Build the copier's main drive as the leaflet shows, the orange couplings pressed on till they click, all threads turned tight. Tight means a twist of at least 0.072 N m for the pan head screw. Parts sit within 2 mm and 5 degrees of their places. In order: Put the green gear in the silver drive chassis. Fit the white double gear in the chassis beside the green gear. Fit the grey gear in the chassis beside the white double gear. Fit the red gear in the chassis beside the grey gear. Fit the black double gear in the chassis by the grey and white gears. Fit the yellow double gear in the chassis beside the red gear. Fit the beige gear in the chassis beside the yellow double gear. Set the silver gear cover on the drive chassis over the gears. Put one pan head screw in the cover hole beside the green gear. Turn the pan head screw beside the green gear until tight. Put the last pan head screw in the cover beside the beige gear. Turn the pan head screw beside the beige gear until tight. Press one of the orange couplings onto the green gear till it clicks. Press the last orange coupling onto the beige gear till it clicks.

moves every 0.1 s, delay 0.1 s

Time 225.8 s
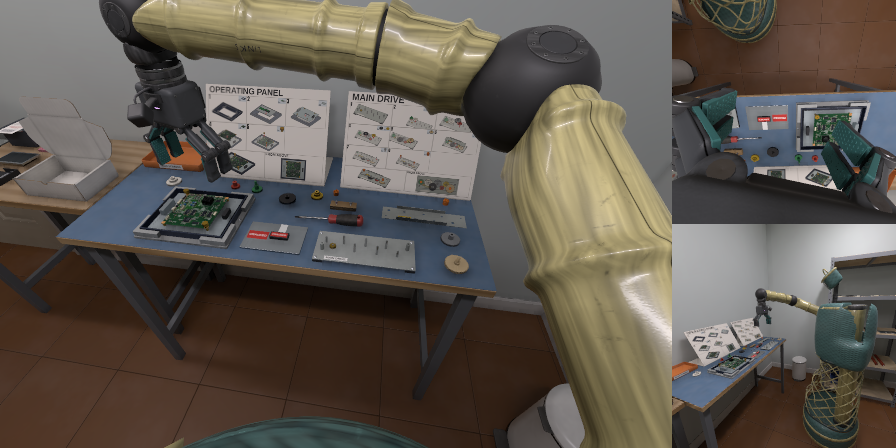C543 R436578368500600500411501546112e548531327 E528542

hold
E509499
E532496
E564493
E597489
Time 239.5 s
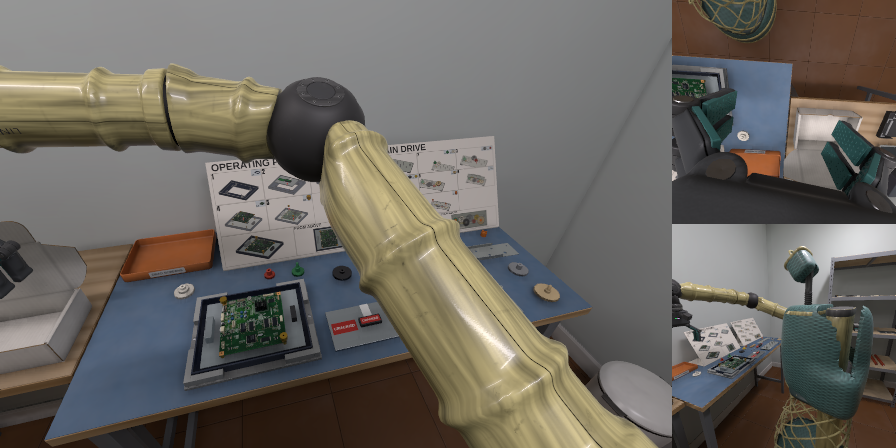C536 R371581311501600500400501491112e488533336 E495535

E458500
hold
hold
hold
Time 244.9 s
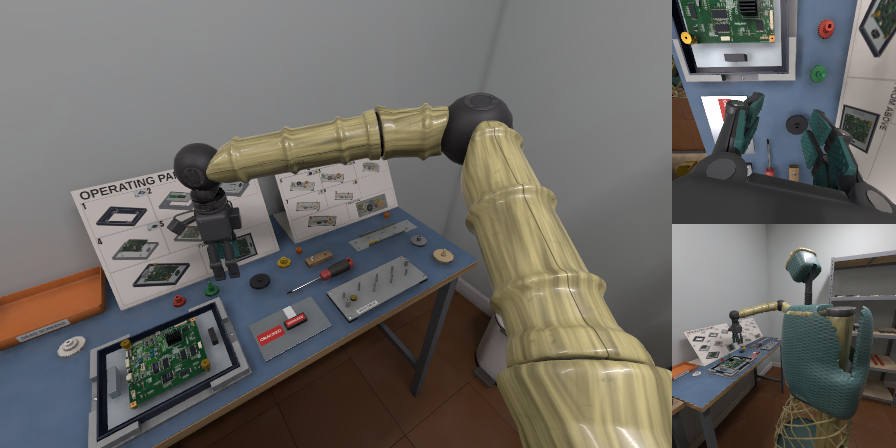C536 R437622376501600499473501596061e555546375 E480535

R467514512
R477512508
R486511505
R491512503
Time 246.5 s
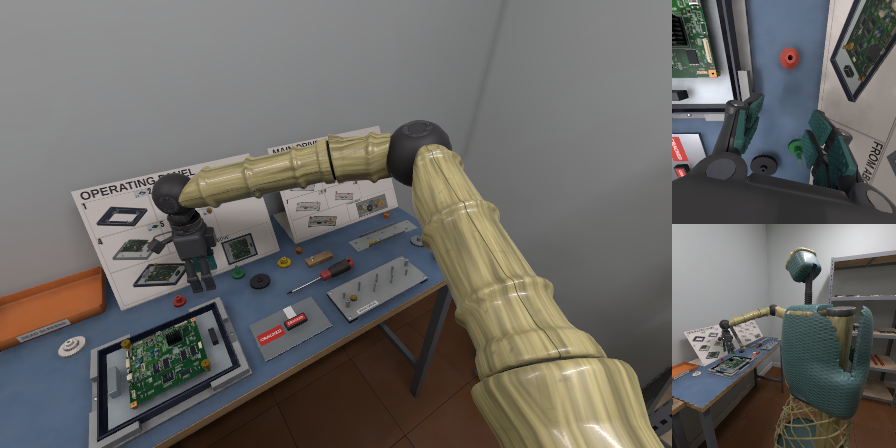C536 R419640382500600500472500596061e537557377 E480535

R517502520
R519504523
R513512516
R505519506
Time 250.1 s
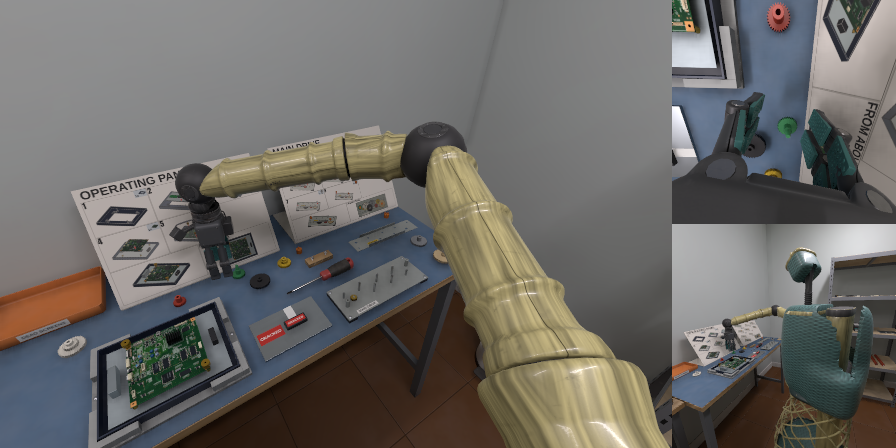C536 R427639393500600500468500595060e544558378 E480535

R509496510500490500500
R507499508500492500500
R505503505500495500500
R503506503
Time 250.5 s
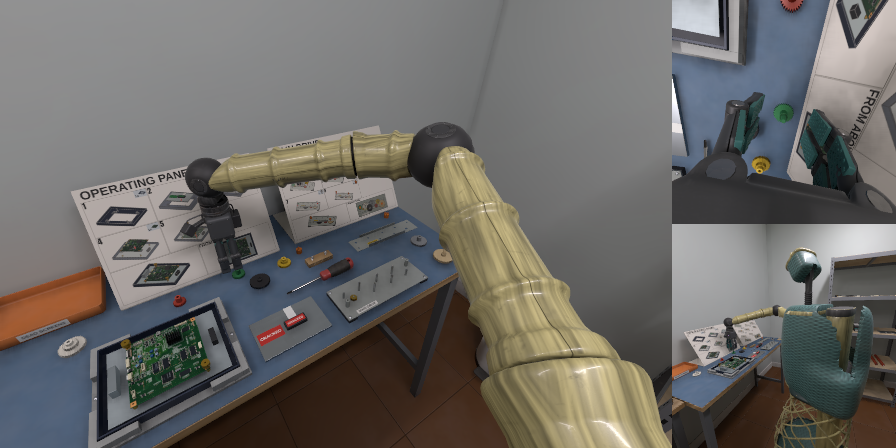C536 R431638397501600500455500589060e547558378 E480535

R502505502
hold
hold
hold
hold
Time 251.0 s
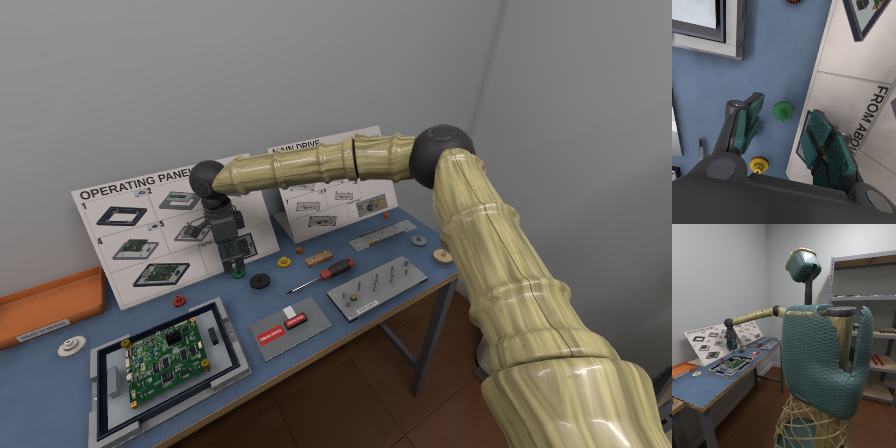C536 R431640398501600500454500589060e548559378 E480535

R501505501500500500464
R502510501
R503515501
R502517501
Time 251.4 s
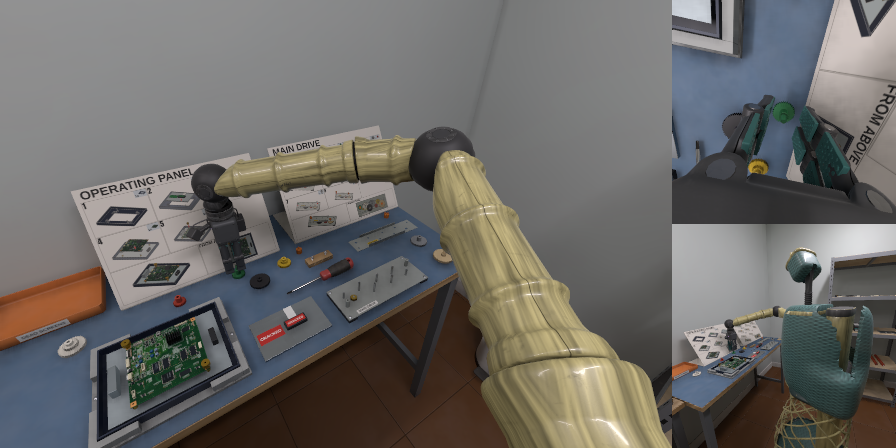C536 R432643398501600500454500589026e548560378 E480535

R501514500
R500510500
R500505500
hold
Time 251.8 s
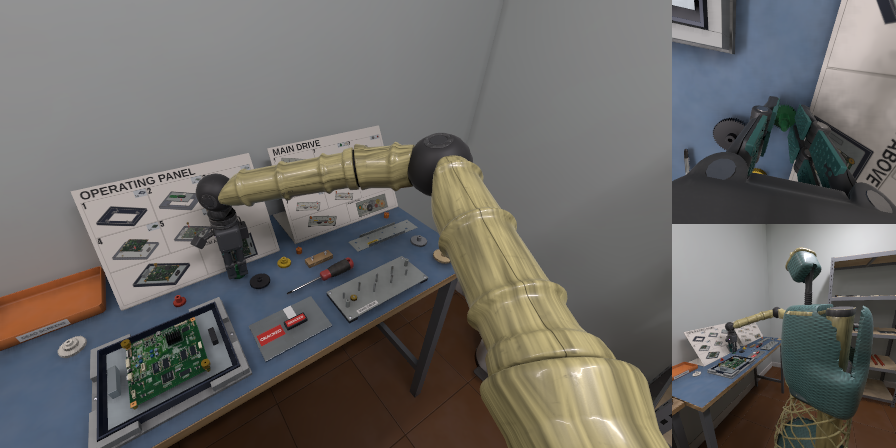C536 R433649398501600500454500589024e548563379 E480535

hold
R500499500500500500476
hold
hold
hold
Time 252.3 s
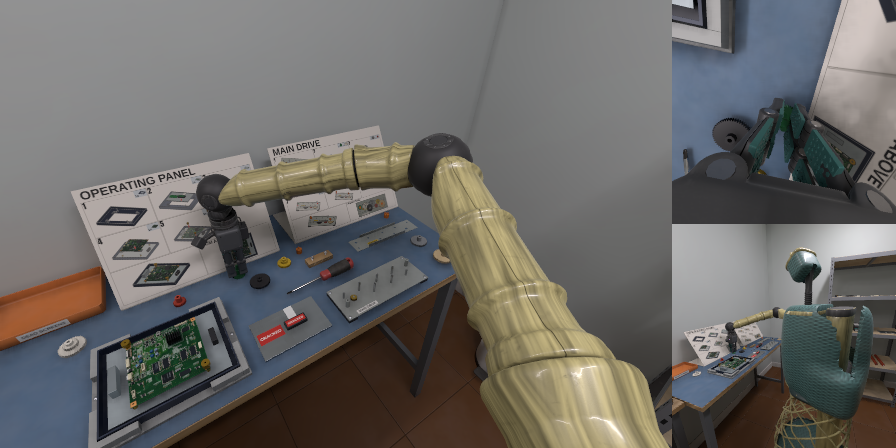C536 R433648399501600500454500589010e548563379 E480535

hold
hold
R499500499500500500523
hold
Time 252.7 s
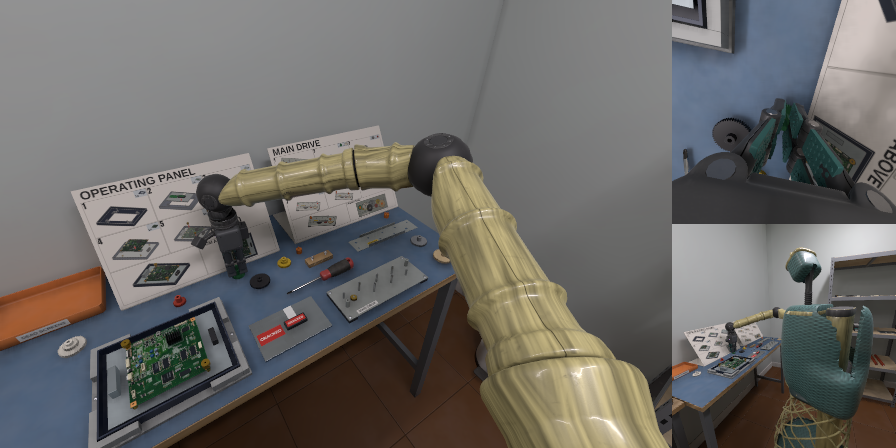C536 R433649399501600500454500589008e548563379 E480535

R500500500
hold
hold
hold
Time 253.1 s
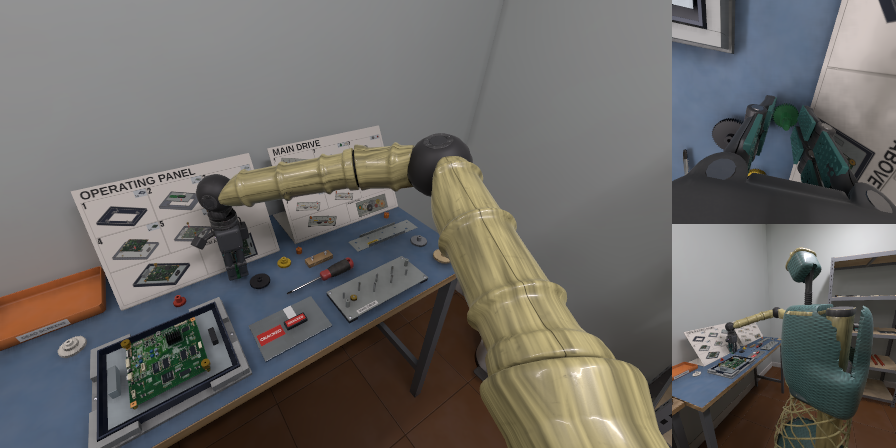C536 R433649399501600500454500589032e548563379 E480535

R500494499
R500487499
R500480500
R499478499500500500528
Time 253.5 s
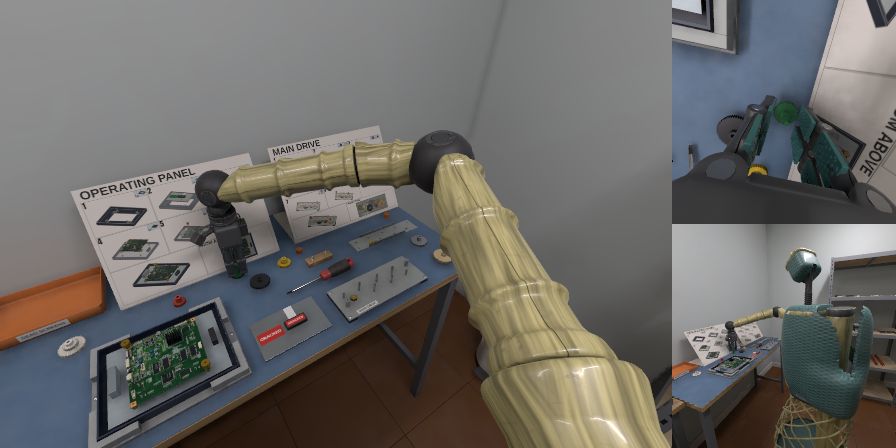C536 R433645398500600500454500589032e548562379 E480535

R497485499
R496494498
hold
hold
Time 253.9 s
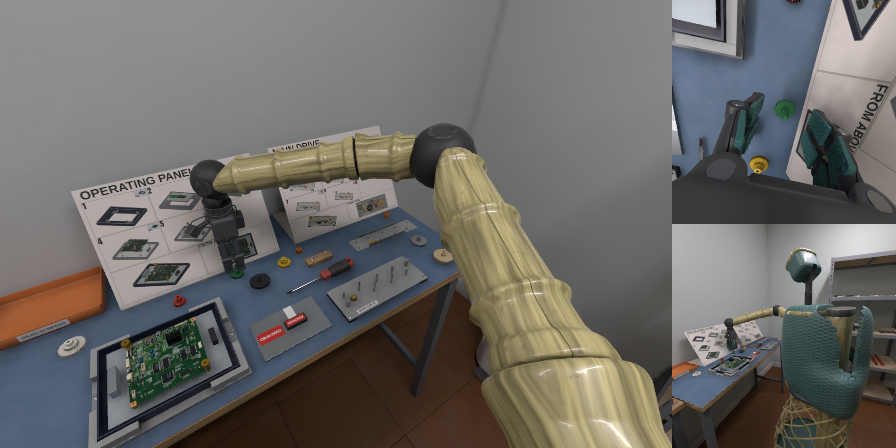C536 R432639398500600500454500589060e548559378 E480535

hold
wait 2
R500506501500500499464
R501511501
R501515501500500500500
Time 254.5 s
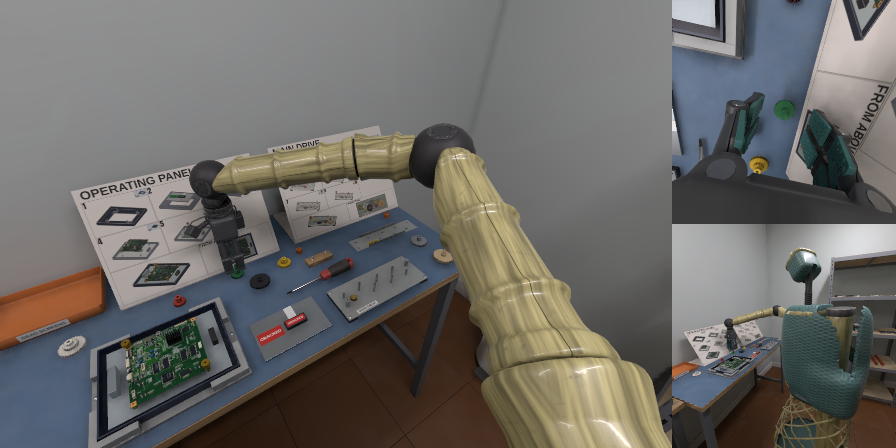C536 R432641398501600500454501589060e547559378 E480535

R500516501
R500514501e500512502
R500510500e502508501
R500505499e501502500
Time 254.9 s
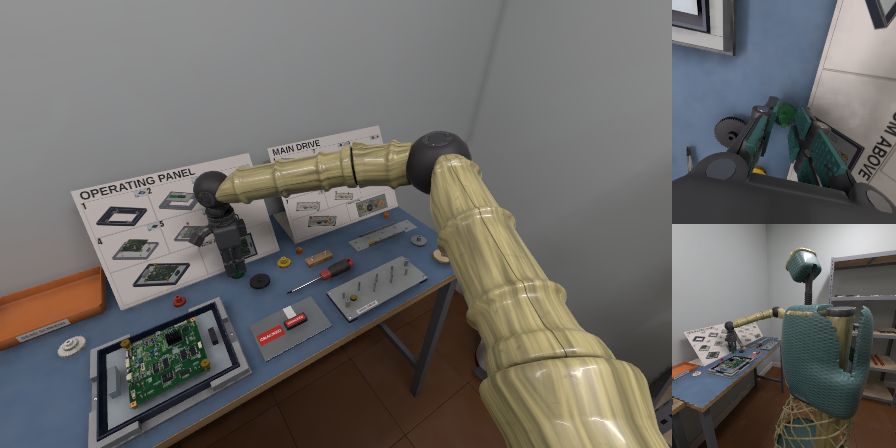C536 R432647399501600500454501589024e547563379 E480535

hold
hold
R500500500500500500476
hold
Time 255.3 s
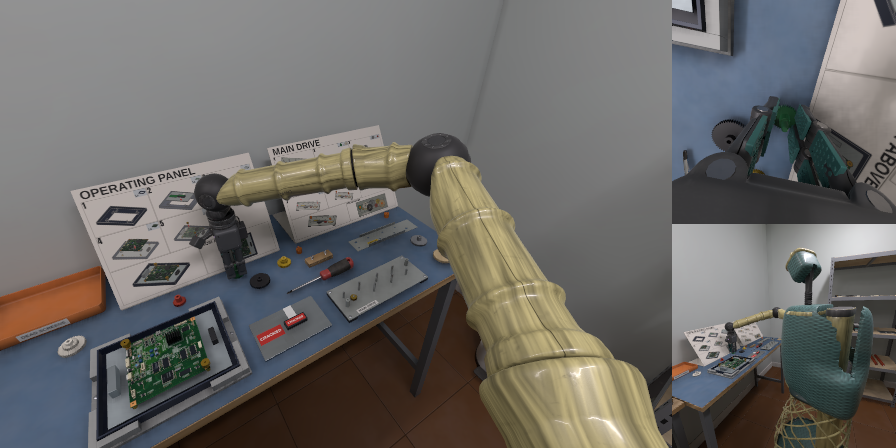C536 R432648399501600500454501589024e547563379 E480535

hold
hold
hold
hold
R500500500500500500523
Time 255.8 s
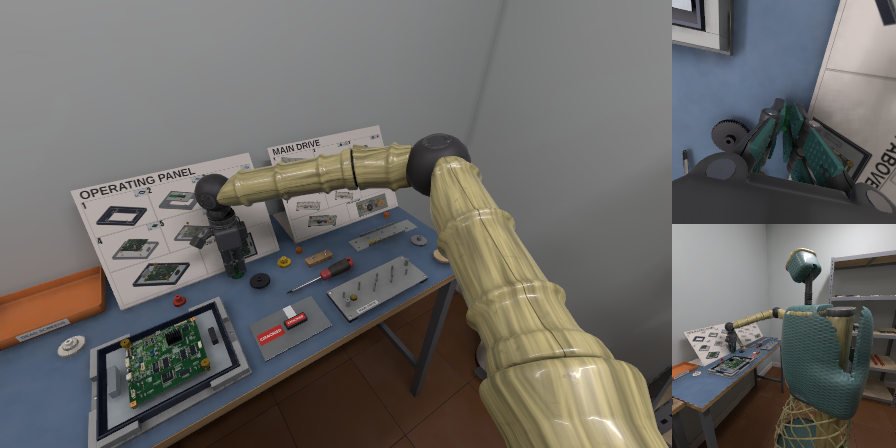C536 R432648399501600500454501589009e547563379 E480535

hold
hold
hold
hold
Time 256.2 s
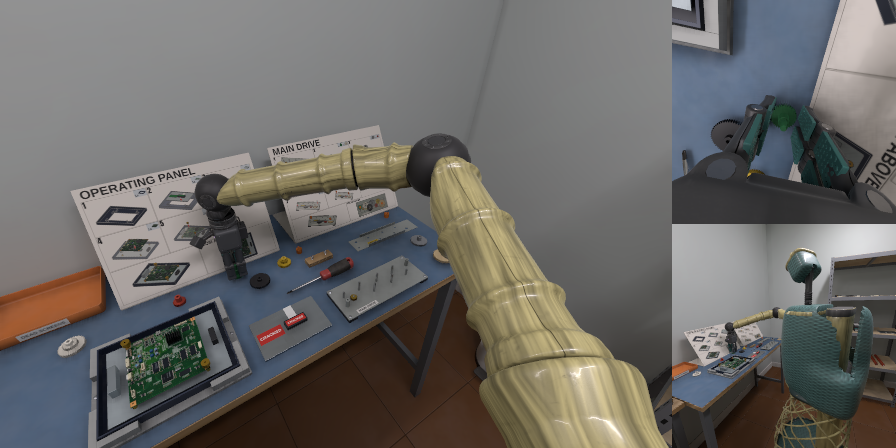C536 R432648399501600500454501589033e547563379 E480535

hold
R499493500
R500487500
R500480499
R500479499500500500528
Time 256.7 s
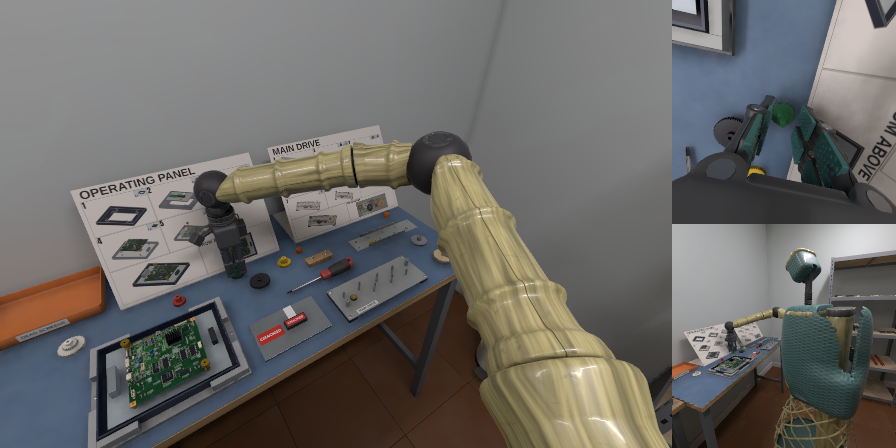C536 R432646399501600500454500589033e548562379 E480535

R497485499
R496494498
R497500498
hold
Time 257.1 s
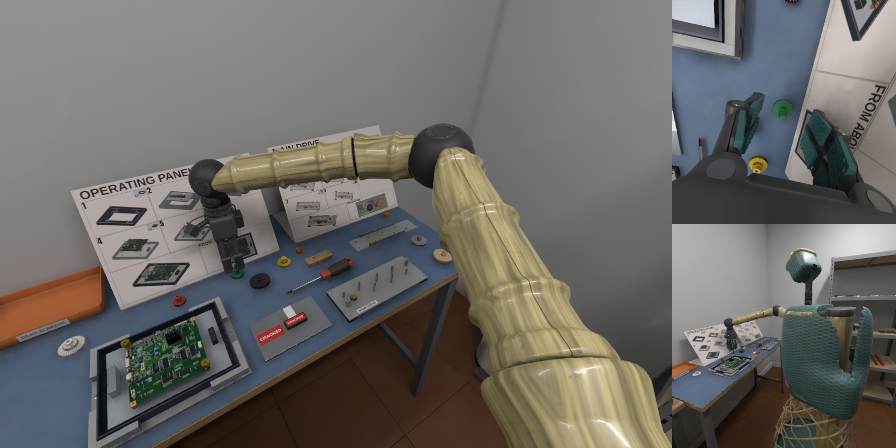C536 R431639398501600500454500589061e547559378 E480535

hold
hold
hold
R501505500500500500463
R503511501
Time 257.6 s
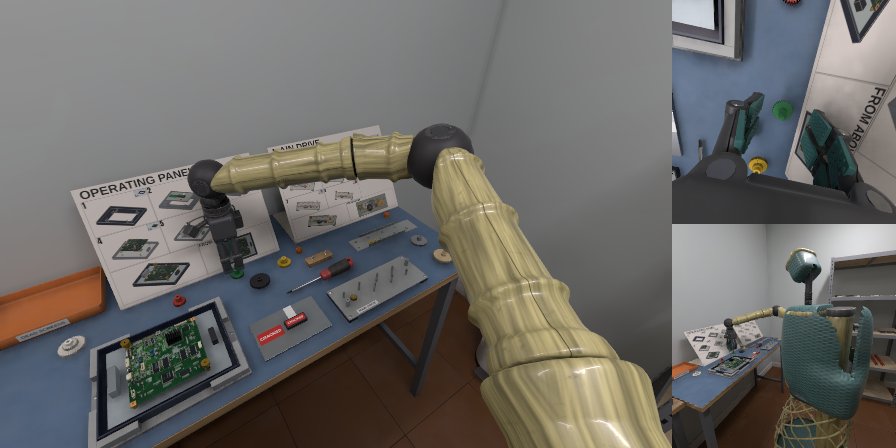C536 R431639398501600500454500589061e547559378 E480535

R504516501
R503517501
R501514500
R500510500
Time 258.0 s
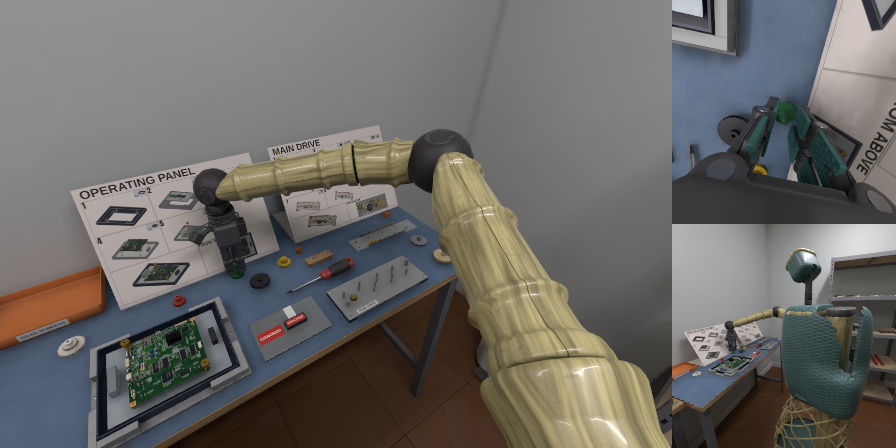C536 R432646398501600500454501589024e548562379 E480535

R500505500
hold
R500500499500500500477
hold
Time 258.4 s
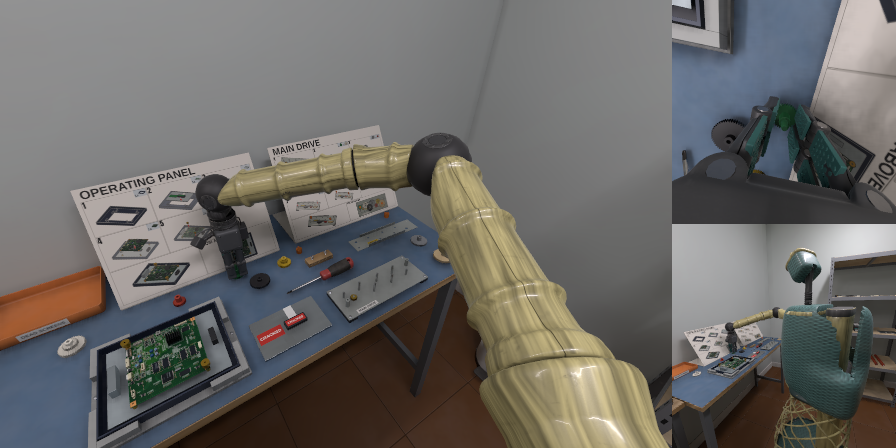C536 R432649399501600500454501589024e548563379 E480535

hold
hold
hold
hold
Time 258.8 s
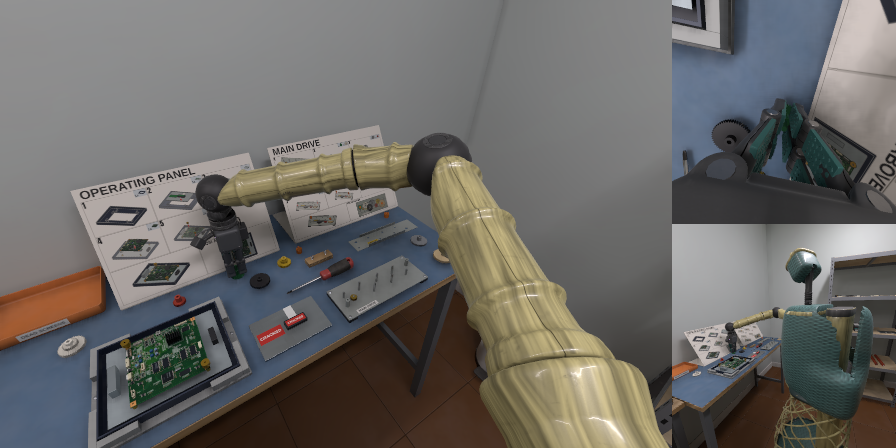C536 R432649398501600500454501589008e548563379 E480535

R500490500
R500479500
R501465499
R506457497e509482497
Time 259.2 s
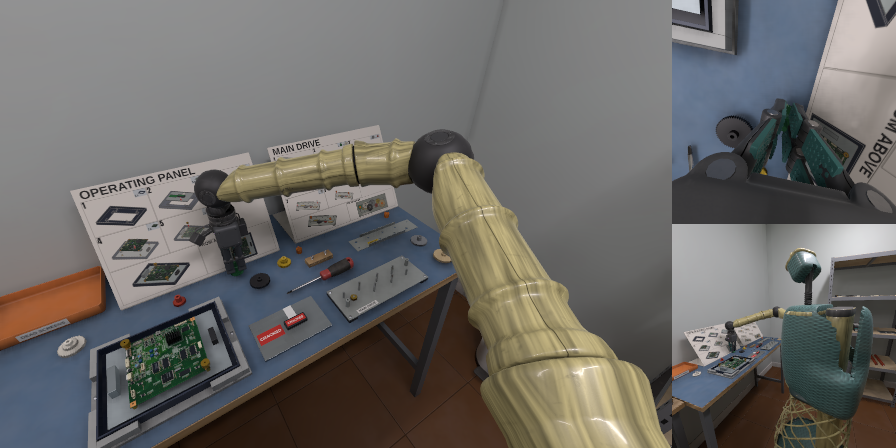C536 R432644398501600500454500589008e548561378 E480535

R521460493500501500500
R537472489500503500500
R547485486500504500500
R551496484499504499500
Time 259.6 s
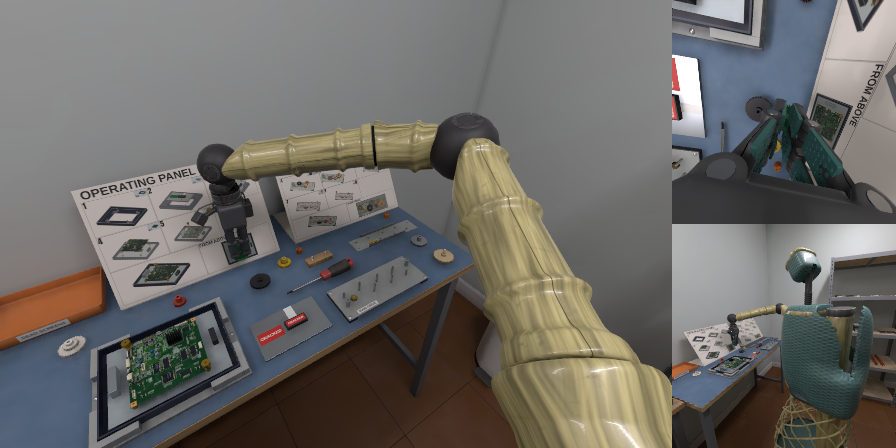C536 R441629396500600501456499590008e559553377 E480535

R552501484499504499500
R552501484499504499500
R553501483499504499500e553502487
R554501483499505499500e553505485
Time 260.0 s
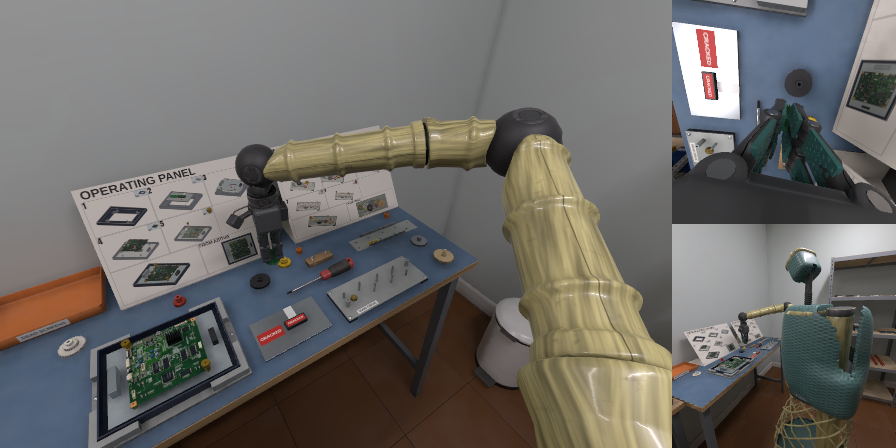C536 R464627389500600501462499592008e582551373 E480535

R553501484499505499500
R552500484499504499500
R549500484499503500500
R543501486499504500500
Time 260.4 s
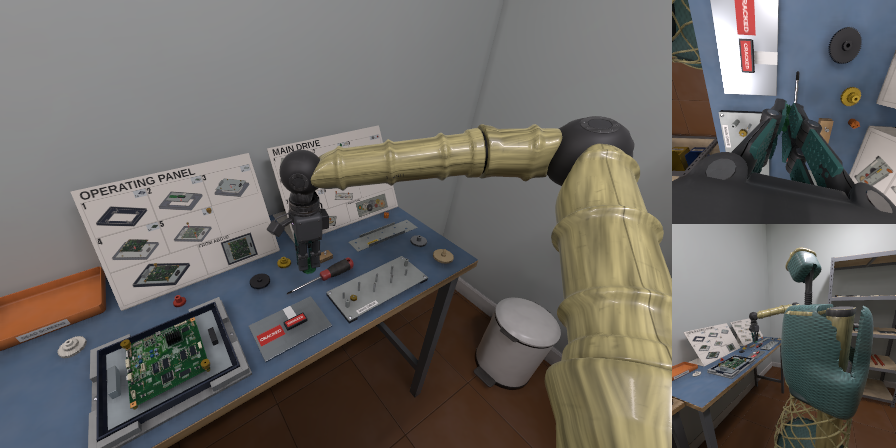C536 R487627382500600501468500595008e605552365 E480535

R533504490
R523507493500502499500
R515509495500502499500
R511511496e509509496
